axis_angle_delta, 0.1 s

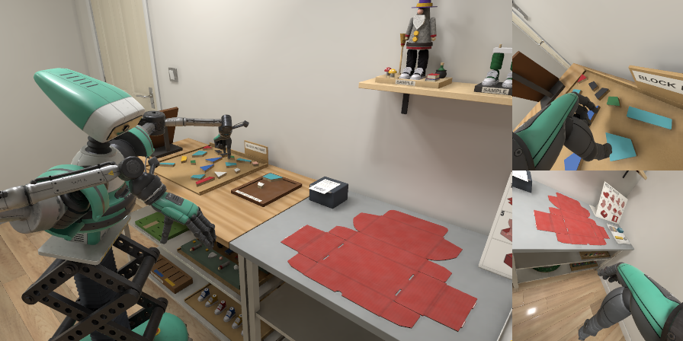R 404 -290 226, 0 0 -100, 100 0 0, 96, tips 15 -12 123, 21 106 124, 4 106 125, -13 107 122, -28 104 102. L 365 730 70, 2 4 -100, 42 -91 -2, 43, tips 15 -7 124, 15 -87 125, 7 -44 74, -10 -40 66, -22 -39 59. Base. Camera 624 -1036 725, -6 92 -39, 100 5 -3

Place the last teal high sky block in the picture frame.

left position: -5.3 4.3 -0.1; rotation: 0.12 -0.17 0.98 14.3; gripper: 4.4; thumb: 0.0 0.0 0.0; index: -0.1 0.0 0.0; middle: 0.0 0.0 0.0; ring: 0.0 0.0 0.0; little: 0.0 0.0 0.0
base: 0.0 0.0 0.0
